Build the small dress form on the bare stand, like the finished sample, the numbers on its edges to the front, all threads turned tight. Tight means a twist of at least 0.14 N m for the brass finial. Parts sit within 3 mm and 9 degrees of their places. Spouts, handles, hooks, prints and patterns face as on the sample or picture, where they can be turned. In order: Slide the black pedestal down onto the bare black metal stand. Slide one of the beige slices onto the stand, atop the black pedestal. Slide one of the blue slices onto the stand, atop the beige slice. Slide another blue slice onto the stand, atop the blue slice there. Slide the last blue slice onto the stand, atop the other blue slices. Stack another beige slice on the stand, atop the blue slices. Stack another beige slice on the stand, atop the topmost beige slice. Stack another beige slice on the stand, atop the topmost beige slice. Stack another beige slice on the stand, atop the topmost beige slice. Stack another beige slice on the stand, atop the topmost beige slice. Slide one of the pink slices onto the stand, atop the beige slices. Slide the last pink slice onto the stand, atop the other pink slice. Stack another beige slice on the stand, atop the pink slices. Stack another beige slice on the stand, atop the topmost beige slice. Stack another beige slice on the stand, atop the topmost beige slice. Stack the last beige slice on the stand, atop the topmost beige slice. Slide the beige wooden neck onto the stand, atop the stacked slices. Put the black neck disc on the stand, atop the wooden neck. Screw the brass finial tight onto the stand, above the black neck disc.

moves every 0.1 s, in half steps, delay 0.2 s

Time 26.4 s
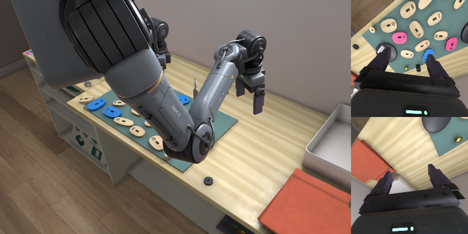C541 R549664452507600503463500593094e498629380 L473676507494600496490504599094e395630468

R526500444504500492500 L552532500501534510500
R525500442504500492500 L549530506505534512500
R525500442502500490500 L544528512506534513500
R525500445502500490500 L541526518506532513500
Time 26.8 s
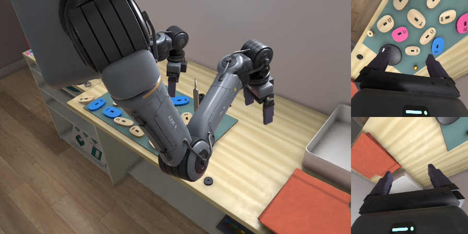C541 R555664439514599506462500593094e495631369 L486684507486599498516504599094e407633477

R525500445505500490500 L536524527507530515500
R525500445505500490500 L532520538510530518500
R525500445502500490500 L529516546513528518500
R526498444502500490500 L525512555514526520500
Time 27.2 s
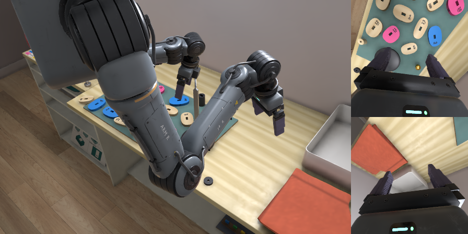C541 R560664427522597509462499593094e490633361 L494690512475596509539502592094e418634487

R526500444504502489500 L519508565515524521500
R523500447505502490500 L517504572515522521500
R518500459502500493500 L512498563513516518500
R514500473500500494500 L507496546510510512500
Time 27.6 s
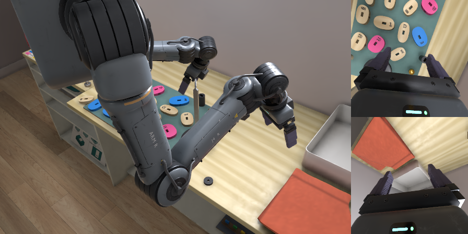C541 R566664415529595512463500593094e483634357 L499692525463590525556500583094e429632500

R508500485 L502498524505506506500
hold
hold
hold
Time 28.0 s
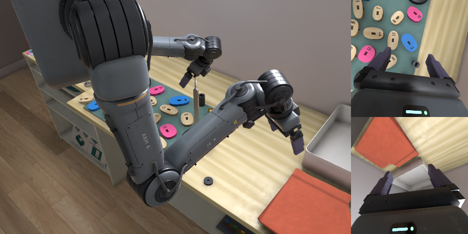C541 R568663410532594513463500593094e478635357 L500692533458585533562500579094e435629507

L508510504501504502492
L516520507504510505470
L533534511509520508500
L544550518512526511460
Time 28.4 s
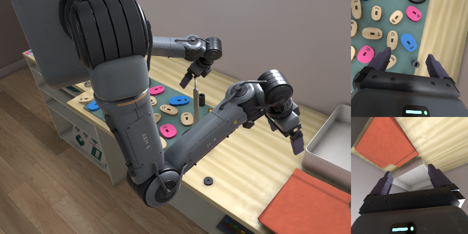C541 R568664410532594513463500593094e478635357 L501693534458584534564500577094e436629507

L545562519512526511460
L539566515509524508462
L523556509507516505500
L510540505
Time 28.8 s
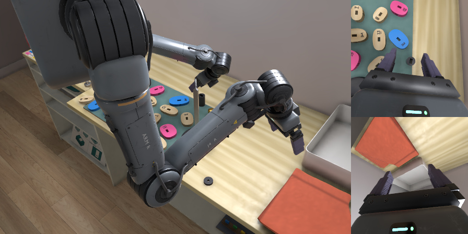C541 R568664410532594513463500593094e478635357 L510705538459577549577500564060e449625509

L503522503500502500500
hold
L502500499
hold
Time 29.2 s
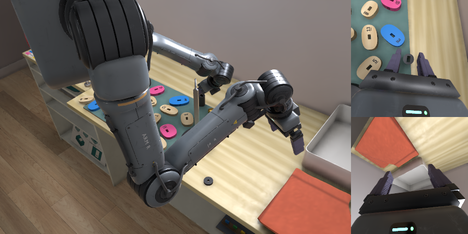C541 R568664410532594513463500593094e478635357 L512712539460575553580500560044e458622507

hold
hold
L500516500500498500500
L500530500
L502532499500498500500
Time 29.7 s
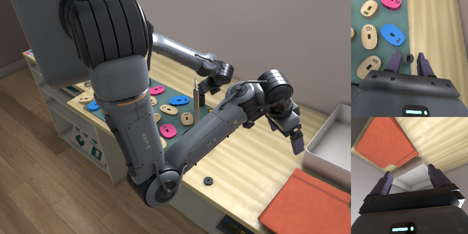C541 R568664410532594513463500593094e478635357 L513712539460575552580500560044e458622507

L500526500
L500514500
hold
hold
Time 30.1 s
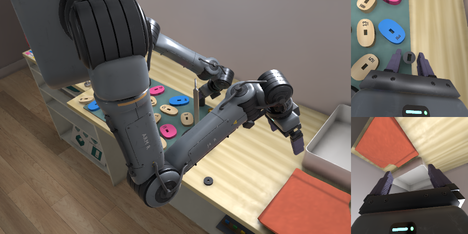C541 R568664410532594513463500593094e478635357 L513718539460575552579500561044e465621502

L500500500500500500460
L500502500500500500460
L500500500500500500460
hold
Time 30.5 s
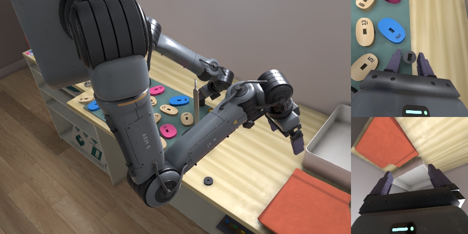C541 R568664410532594513463500593094e478635357 L513719538460575552579500561044e465620502

hold
L500500500500500500468
L500498500
L502478499
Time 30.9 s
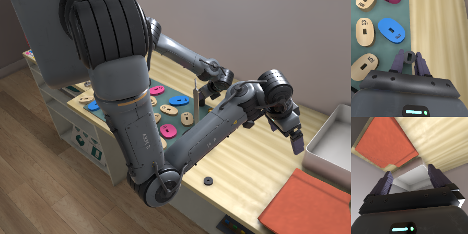C541 R568664410532594513463500593094e478635357 L513719538460575552579500561031e465620502

L503456497500504500500
L506442492500516500500
L513438481500528500500
R499500498 L518446475500534500500
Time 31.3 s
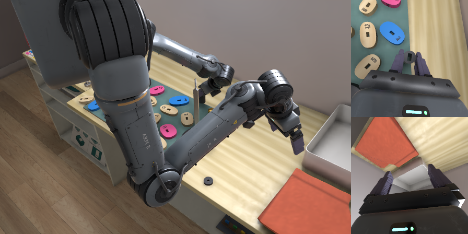C541 R568664410532594513463500593094e478635357 L513713538461576553581500559031e460622505

L519456473500538500500
L519462473501538502500
L519462473501538502500
L519460473500538500500
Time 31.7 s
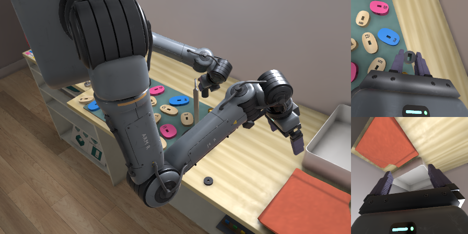C541 R568664409532594513463500593094e478635357 L517702533475576560592499539031e449623513

L516460473498538501500
L514462473498538501500
L514460473500538500500
L512460474500538500500
